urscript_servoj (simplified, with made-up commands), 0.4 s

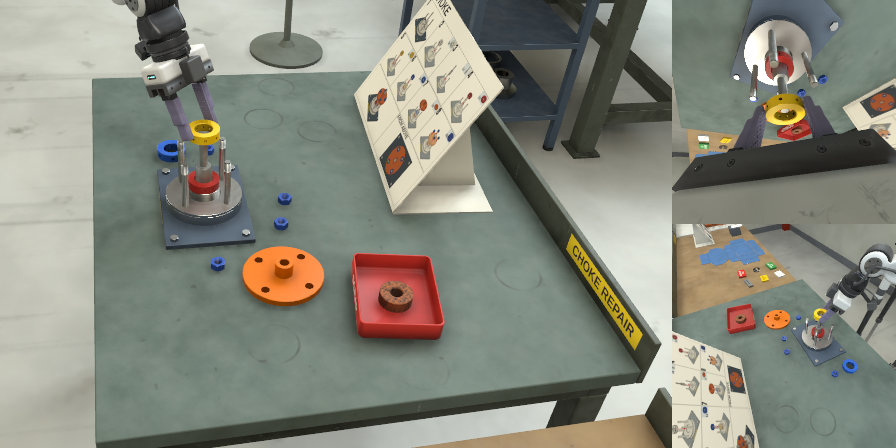R joints -58 95 80 126 85 71 -13, 669 -117 165, 23 -36 -91, 84 54 0, 52. Torso joints 661. Base. Camera 323 -1219 896, 39 68 -62, 90 -43 10
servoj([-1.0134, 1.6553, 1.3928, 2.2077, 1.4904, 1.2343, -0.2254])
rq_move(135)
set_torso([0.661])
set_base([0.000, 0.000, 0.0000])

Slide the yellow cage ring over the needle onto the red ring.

servoj([-1.0204, 1.5853, 1.5389, 2.2346, 1.6390, 1.1568, -0.2383])
rq_move(158)
set_base([0.000, 0.000, 0.0002])
